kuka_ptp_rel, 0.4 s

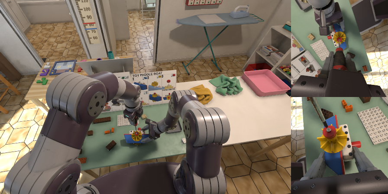R joints 6 35 72 67 89 42 7, 383 -72 70, 13 66 -74, 98 -18 1, 69. L joints -34 18 28 94 0 40 -95, 383 -26 280, 0 0 -100, -78 62 0, 30. Torso joints 769. Base. Camera 18 -16 900, 63 -12 -77, -19 -98 0

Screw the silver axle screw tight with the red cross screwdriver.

R: GRIP(59.5)
L: PTP_REL {A1 0.29, A2 -0.41, A3 0.23, A4 0.61, A5 1.08, A6 -0.50, A7 47.02}
L: GRIP(20.7)
